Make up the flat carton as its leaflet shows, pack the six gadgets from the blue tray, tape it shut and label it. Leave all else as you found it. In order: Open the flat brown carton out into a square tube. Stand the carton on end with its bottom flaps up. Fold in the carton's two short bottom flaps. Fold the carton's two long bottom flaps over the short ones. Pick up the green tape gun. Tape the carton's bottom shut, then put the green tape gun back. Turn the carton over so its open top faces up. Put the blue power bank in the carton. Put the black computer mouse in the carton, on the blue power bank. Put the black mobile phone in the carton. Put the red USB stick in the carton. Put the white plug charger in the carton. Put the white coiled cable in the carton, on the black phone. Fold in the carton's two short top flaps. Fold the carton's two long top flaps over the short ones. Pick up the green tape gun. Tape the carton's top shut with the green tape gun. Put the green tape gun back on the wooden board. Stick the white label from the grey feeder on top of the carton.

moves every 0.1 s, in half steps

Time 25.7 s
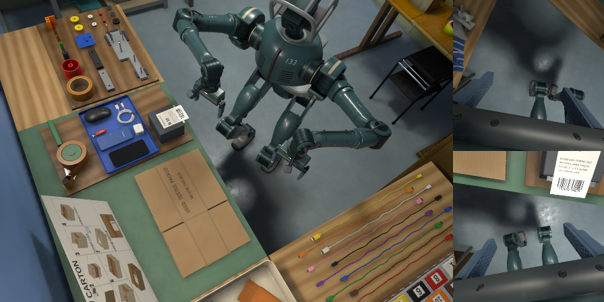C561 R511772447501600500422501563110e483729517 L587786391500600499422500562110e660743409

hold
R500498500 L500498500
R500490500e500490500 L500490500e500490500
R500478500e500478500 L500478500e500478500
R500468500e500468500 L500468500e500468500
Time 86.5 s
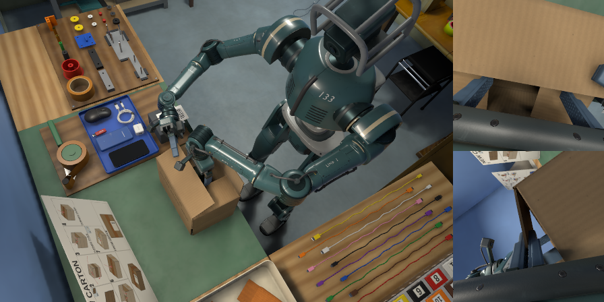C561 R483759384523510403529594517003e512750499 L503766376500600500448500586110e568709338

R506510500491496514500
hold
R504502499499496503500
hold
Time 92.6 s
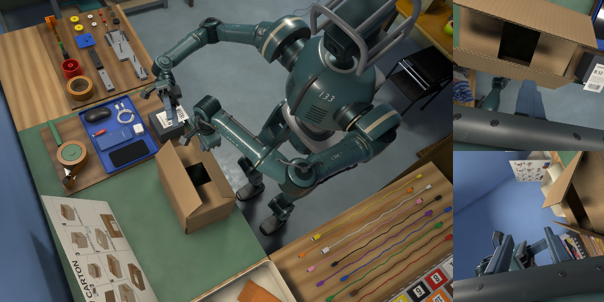C561 R480728399525510404525595517050e509734513 L506741384500600500448500585000e567695340

R482524514508500520500e496486506
R469540525515498533500e494474511
R454554542522496545500e491460516
R439564563527494556500e494452524
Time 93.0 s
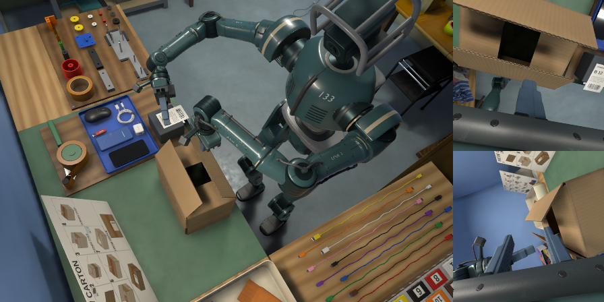C561 R474736404522526406503596527050e508729515 L506741384500600500448500585000e567695340

R425572588533492562500e498448527
R413576616541490565500e504444533
R405572650546486568500e510442537
R403566683552480565500e519438542
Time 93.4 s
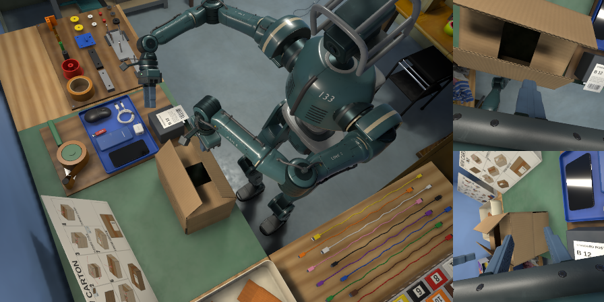C561 R453754434505564423452569554050e509717522 L506741384500600500448500585000e567695340

R411556714558478559500e523442542
R426544740562476548500e533452545
R449532755562476536500e540458547
R476522759559476524500
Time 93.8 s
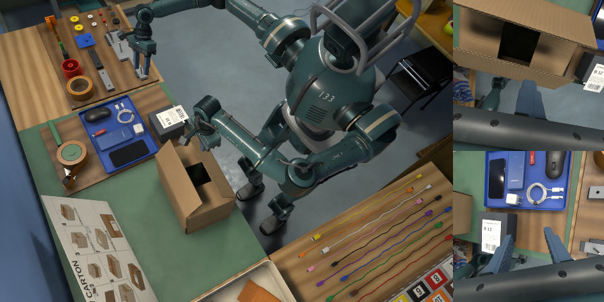C561 R440763486490590458426521564050e516706532 L506741384500600500448500585000e567695340

R505516756555478513500
R532514737546480503500e549476541
R549512711540482497500e548490535 Le499504498
R559508677533486491500e542498529 Le499502498
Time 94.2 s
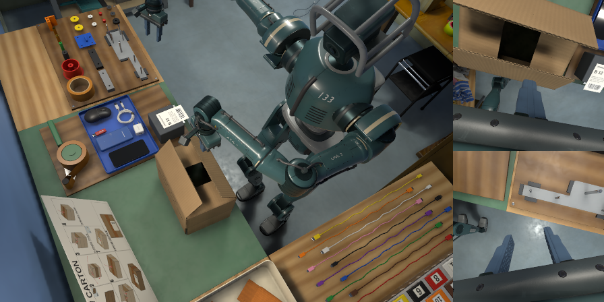C561 R448766535492599488417500556050e526701540 L506741384500600500448500585000e567696340

R561508642525490488500e535498523
R554510603517492489500e526500518
R537508567512494491500e517502510
R520502533e507504508
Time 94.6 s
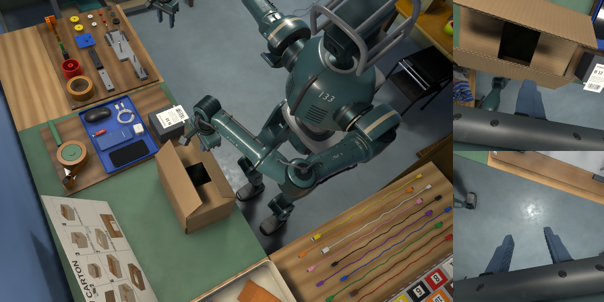C561 R459767555500600500414500551050e532701543 L506741384500600500448500585000e567696340

hold
R500500500
hold
hold
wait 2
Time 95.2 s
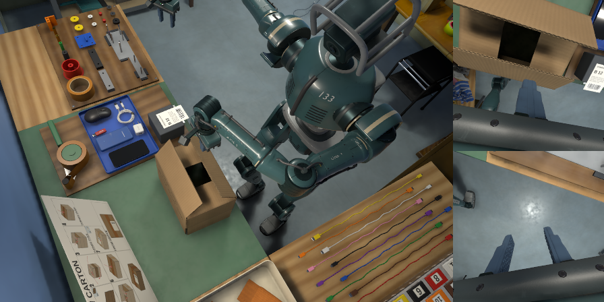C561 R459767556500600500414500551050e533701544 L506741384500600500448500585000e567696340

B499499502
B499496507
B498492514
B496488520
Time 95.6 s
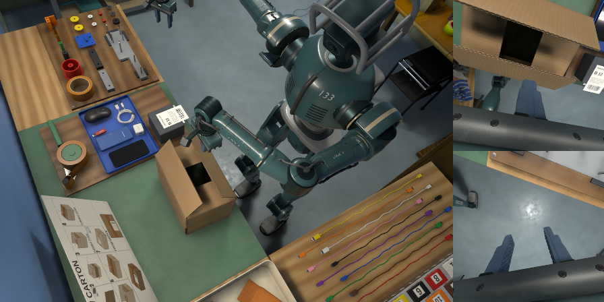C561 R455767553500600500413500549050e530701544 L507741383500600500446500584000e568696340

B495485525
B494482531
B493479536
B493475541
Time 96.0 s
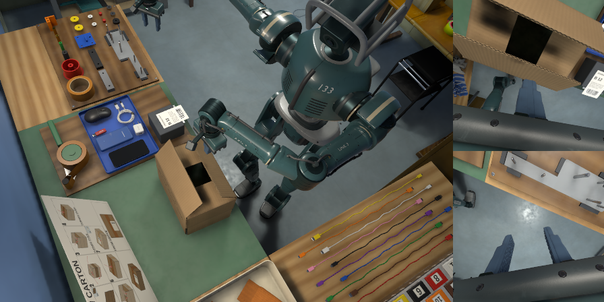C561 R441767546500600500408500540050e518701544 L510741381500600500438500578000e575696345

B492472546
B491470550
B491468554
B491466558
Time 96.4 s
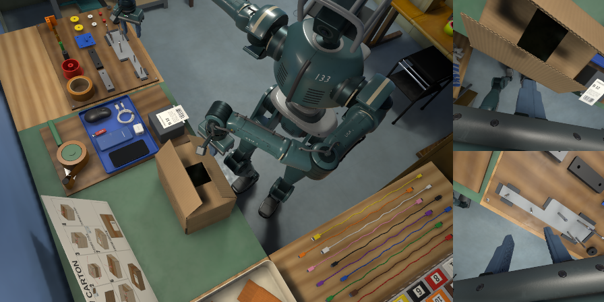C561 R421767531500600500403500525050e498701541 L515741379500600500426500567000e584696353

B490464561
B489463563
B489462564
B490461566
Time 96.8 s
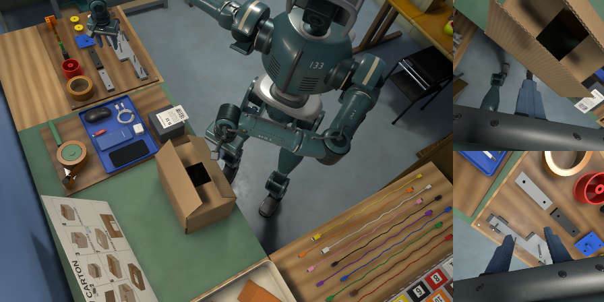C561 R401767509500600500400500506050e475701534 L521741378500600500415500552000e594696365

B490460567
B489460567
B489460567
B489461566
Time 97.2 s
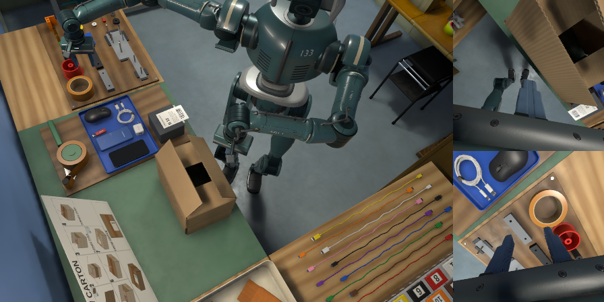C561 R383767482500600500401500486050e451701521 L528741377500600500406500534000e602696379

B490462564
B490464562
B490465559
B490466557
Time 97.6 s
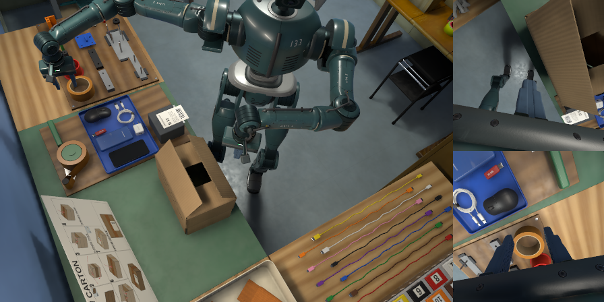C561 R373767454500600500405500468050e431701504 L534741378500600500401500516000e607696394

B491469553
B492471549
B492474544
B493477540
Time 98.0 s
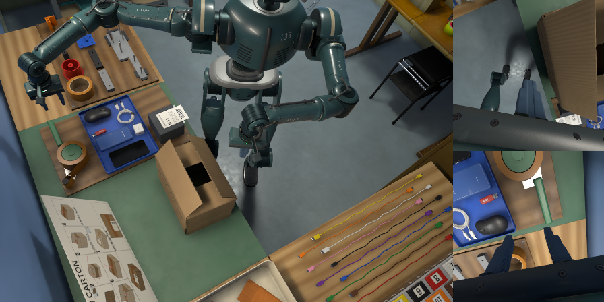C561 R368767431500600500411500454050e418701489 L539741379500600500400500501000e608696407

B494480535
B495483529
B495486523
B496489518
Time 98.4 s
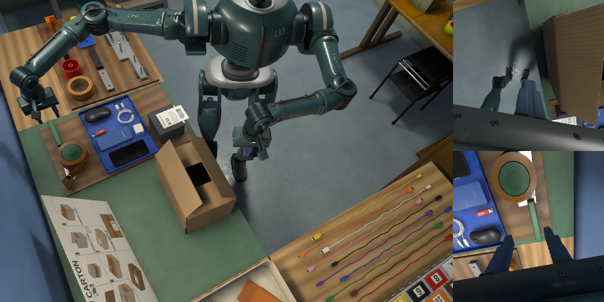C561 R367767418500600500415500447050e412701479 L541741381500600500400500493000e608696414

B498493512
hold
hold
hold
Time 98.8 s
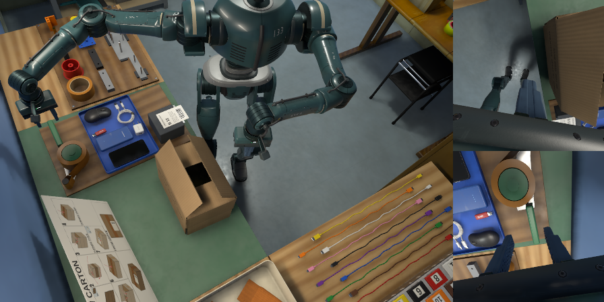C561 R367767415500600500416500446050e410701476 L542741381500600500400500492000e608696416

hold
hold
hold
hold
R496538501
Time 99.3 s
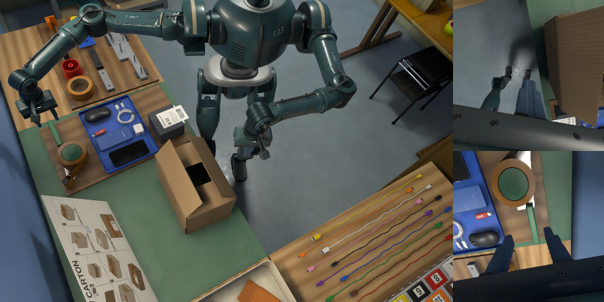C561 R367768415500600500416500446050e410701476 L542741381500600500400500492000e608696416

R493574503
R491590506
R493588505500500500494
R493586505
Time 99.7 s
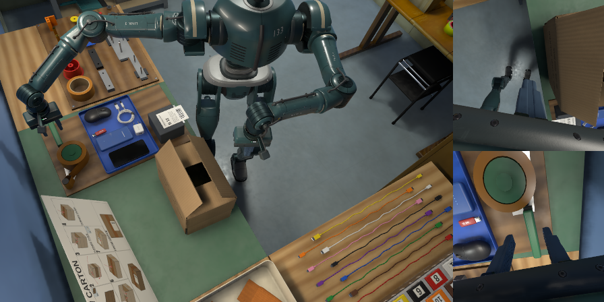C561 R365787416500600500416500446044e411703470 L542741381500600500400500492000e608696416

R493584503
R494572502
R496558501
R498552501
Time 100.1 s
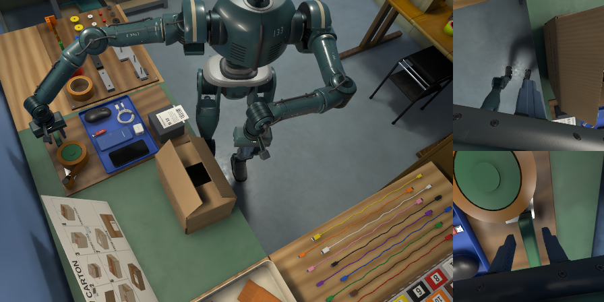C561 R364802417500600500416500446044e413707460 L542741381500600500400500492000e608696416

R500548500
R500530500
R500510500
hold
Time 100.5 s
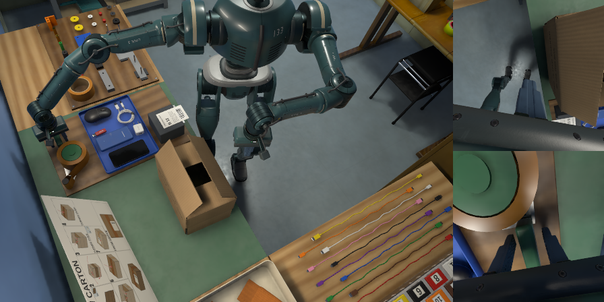C561 R364808417500600500416500446044e414711455 L542741381500600500400500492000e608696416

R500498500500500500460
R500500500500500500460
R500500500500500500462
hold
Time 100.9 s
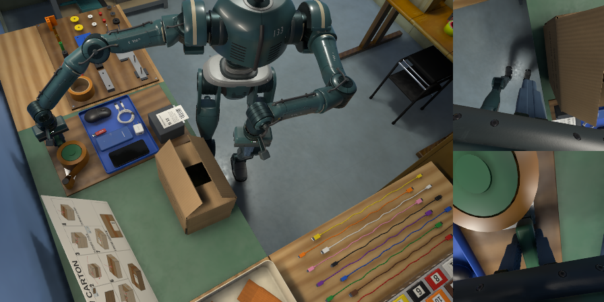C561 R364807417500600500416500446022e414711455 L542741381500600500400500492000e608696416

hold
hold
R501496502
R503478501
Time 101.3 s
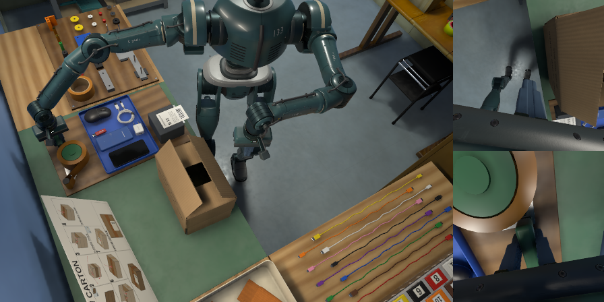C561 R364807417499600500416500446022e414711456 L542741381500600500400500492000e608696416

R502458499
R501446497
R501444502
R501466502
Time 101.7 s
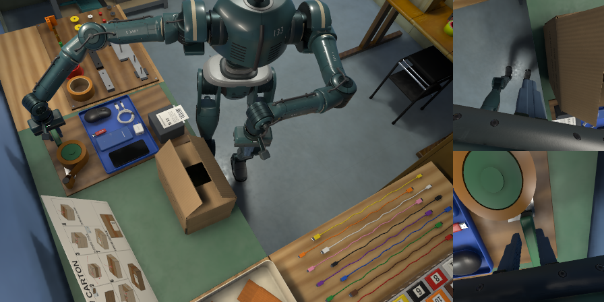C561 R364796417500600500416499446025e412706463 L542741381500600500400500492000e608696416

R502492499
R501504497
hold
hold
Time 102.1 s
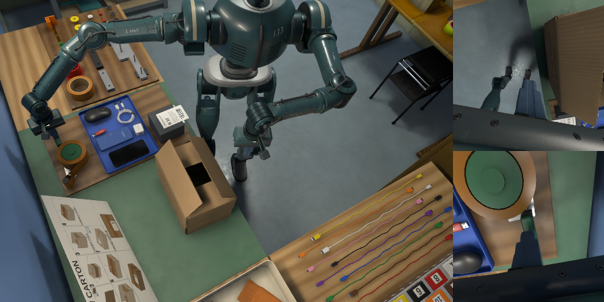C561 R364796417500600500416500446000e412705463 L542741381500600500400500492000e608696416

hold
R500500500500500500540
R500500500500500500540
R500500500500500500540
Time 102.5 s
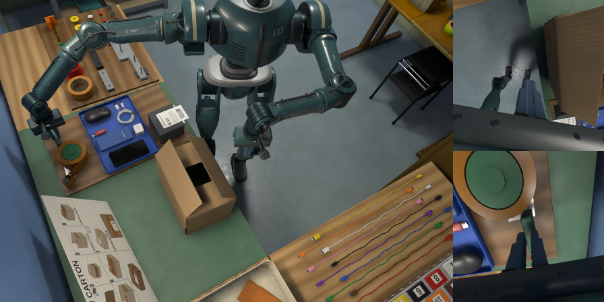C561 R364796417500600500416500446014e412705463 L542741381500600500400500492000e608696416

R500500500500500500537
hold
hold
hold
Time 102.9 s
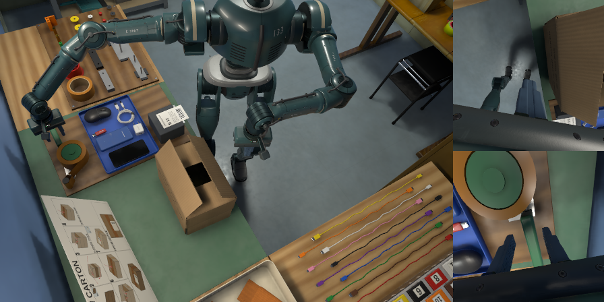C561 R364796417500600500416500446046e412705463 L542741381500600500400500492000e608696416

hold
R500502500
R495518504
R489536511
R491548510500500500497
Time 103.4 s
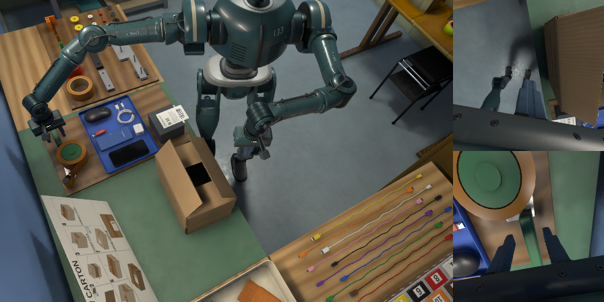C561 R363800418500600500416500446046e413707460 L542741381500600500400500492000e608696416

R494548502
R498532501
R500512500
hold
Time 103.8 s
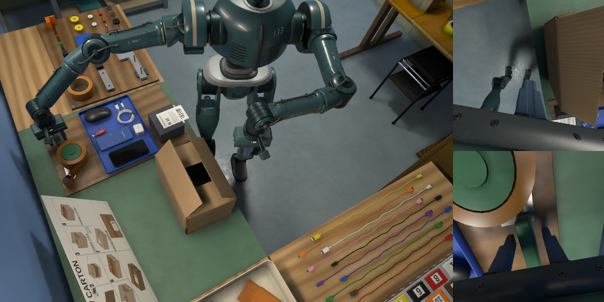C561 R363807418500600500416500446043e414712455 L542741381500600500400500492000e608696416

R500500500500500500460
R500500500500500500460
R500500500500500500466
hold
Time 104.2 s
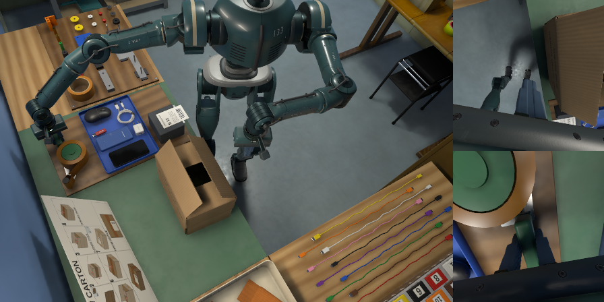C561 R363807418500600500416500446022e414712455 L542741381500600500400500492000e608696416

hold
hold
R500498500
R500480500
R500458500
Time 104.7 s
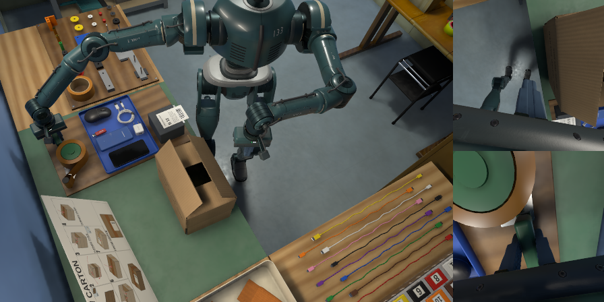C561 R362805418499600501416499446022e414710456 L541741381500600500400500492000e608696416

R502446499499502498500
R503444501
R502462499
R502484499
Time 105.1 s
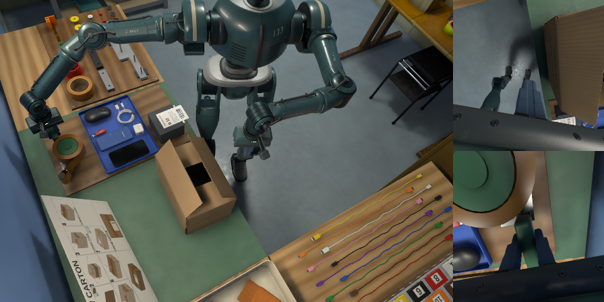C561 R362796418499600501416500446022e412706463 L542741381500600500400500492000e608696416

hold
hold
R516476491493490509500 L490500491493510505540
R526452479485478523500 L478500483486520508540
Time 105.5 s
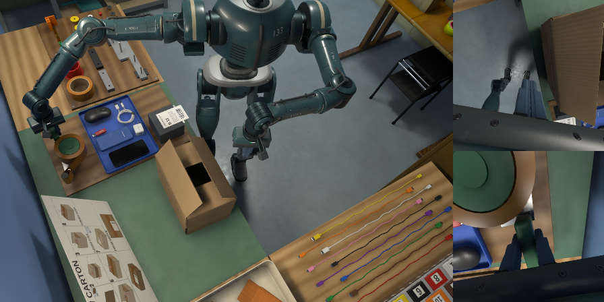C561 R364793417493600499419494442022e411704467 L540741379498600497400498497004e608696416

R533432470480472530500 L473498481483526511540
R537424468481470533500 L469498476479528513540
R542418464481468538500 L465498471477530513540
R543414461479466539500e506480564 L462498470478532515540
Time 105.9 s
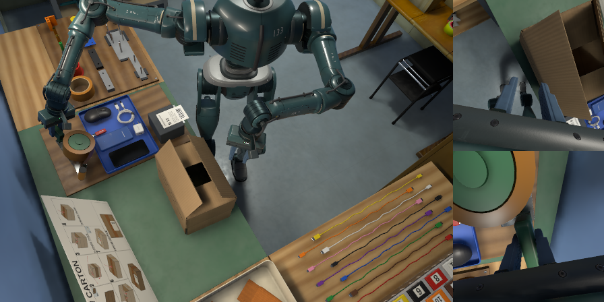C561 R371779411471594484436469430022e411697485 L534740375488598485402491516035e608697416

R545414461479464539500e508488559 L461498472478532515540
R545414463479466539500 L462496474477532513540
R545416463479466539500 L462496474477532513540
R545416463481466540500 L463496472478532515540
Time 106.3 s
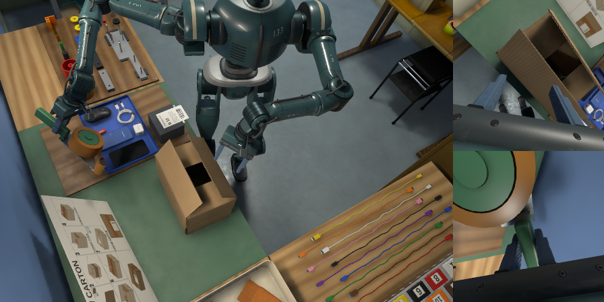C561 R381758402449575459473440424022e413694496 L524740368471592473412485544076e607700415

R547414462481466540500 L463496472478532515539
R547412462479466540500e508504525 L462496474477532513500
R550412463479466540500e507506523 L463496476477532513500
R551412465481466538500e507504519 L463496476478530515500
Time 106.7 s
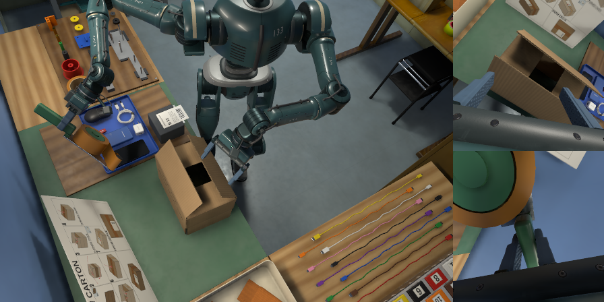C561 R391740394442551437513429431022e415694501 L516739363455583468427486567110e607704415

R551412465481466538500e507504517 L463496476478530515500
R551412465479466540500e505506513 L463496476477532513500
R551412465479466540500e504508509 L463494476477532513500
R553412466481466540500e503508507 L463494476478532515500
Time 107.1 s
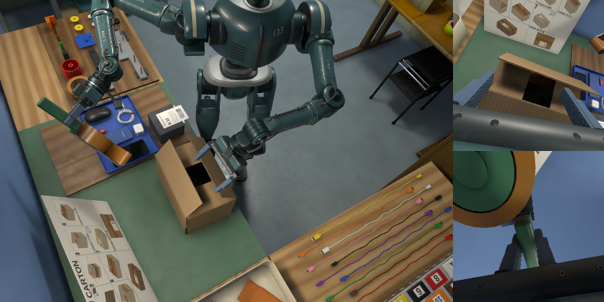C561 R401723387447527419546429447022e416695505 L508738358441574468444490582110e604709416

R556412467481468540500e500510506 L463494478478532515500
R556412467479468540500 L463496478477532513500
R547426473482472535500 L469496482481526512500
R526460485490484519500 L484498491490514506500
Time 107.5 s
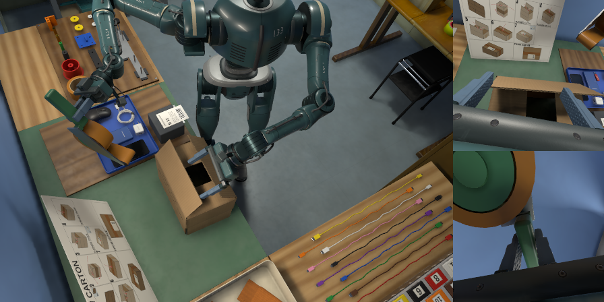C561 R413704380464500407577443471022e416697505 L500737353426562473465499594110e598714416

L497498497
R501496502
R499498503500500500500
hold
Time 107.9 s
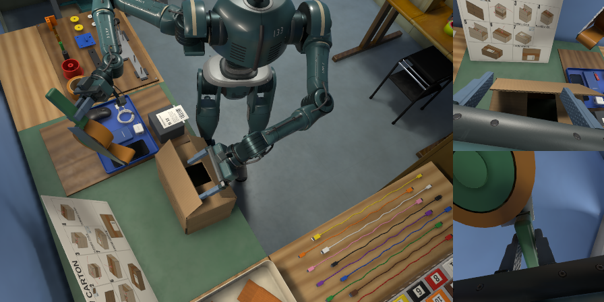C561 R413704380465500406578444471022e416697505 L500737353426562473466500594110e598715416

hold
hold
B501502498
B502505495
B503509491
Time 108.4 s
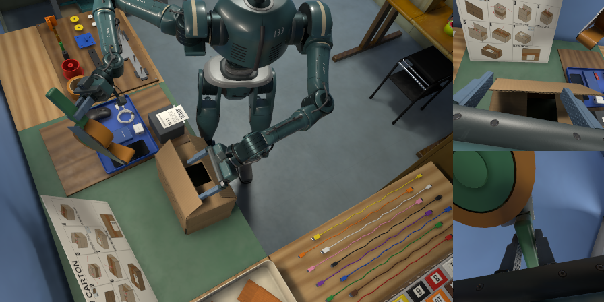C561 R413704381464500407577444470022e417697506 L500737353426562474467500594110e598715416

B505512488
B506515485
R502498499 B507518483
B508521480
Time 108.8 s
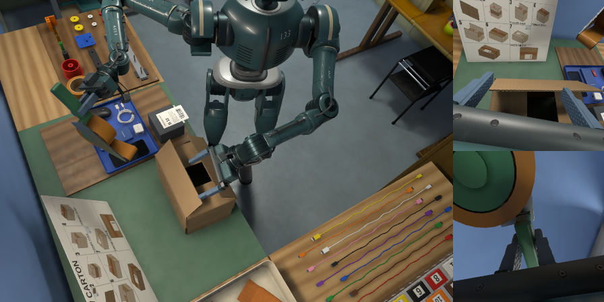C561 R415704385460500408576444467022e424697509 L500737354425562478471500596110e601715412

B509523478
B510525475
B511528473
B513530470
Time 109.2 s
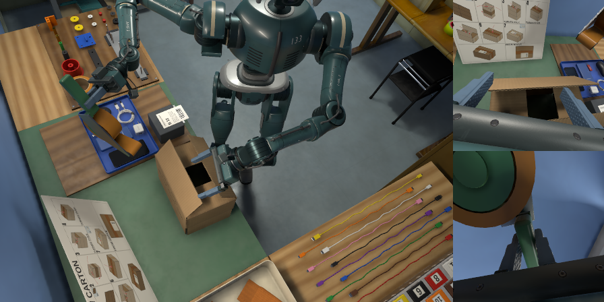C561 R418704392453500412573444461022e436697515 L501737354423562483479500598110e606715405

B513532468
B514534467
B514535466
B515536464
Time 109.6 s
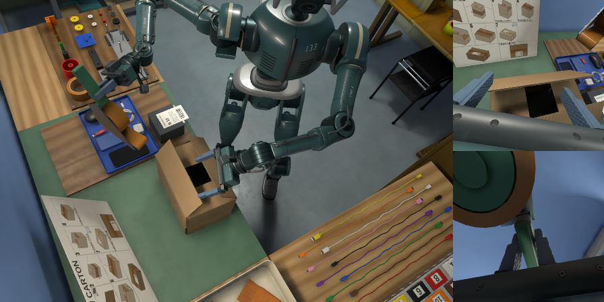C561 R424704401444500417569444454022e454697521 L502737355422562491489500599110e611715395

B516537463
B516538463
B516538462
B516539461
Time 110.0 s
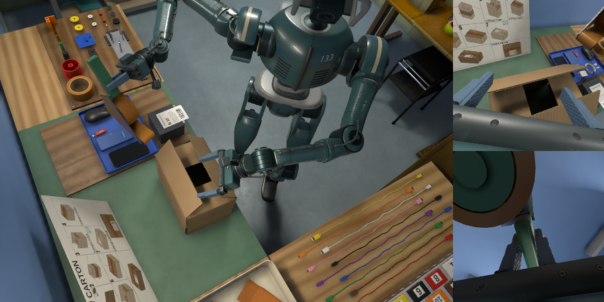C561 R431704411435500424563444446022e474697526 L503737356421562500500500600110e616715383

B516539461
B516539462
B516538463
B516537463
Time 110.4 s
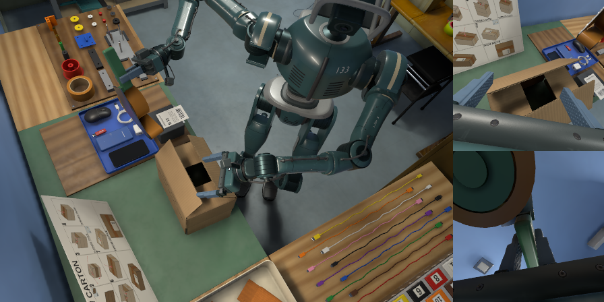C561 R439704419427500432556444439022e495697529 L505737356422562509512500599110e620715370

B516536464
B515535465
B514534467
B513532469
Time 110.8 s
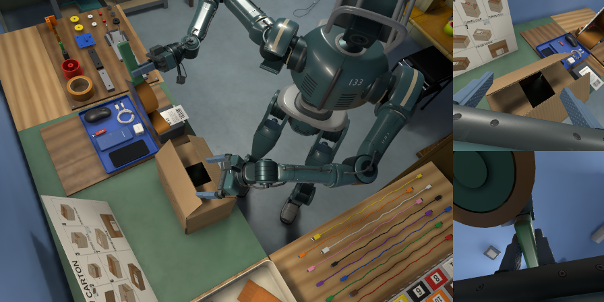C561 R447704425420500440550444434022e515697529 L506737356423562518522500598110e622715358

B512530470
B511528472
B510526474
B509523477
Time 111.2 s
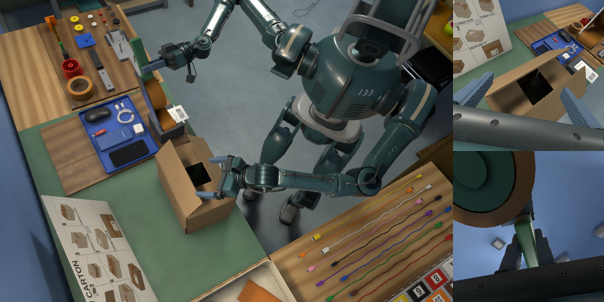C561 R454704430415500447544444430022e531697528 L507737356425562524530500595110e623715348

B508521480
B507518483
B506515485
B505512488
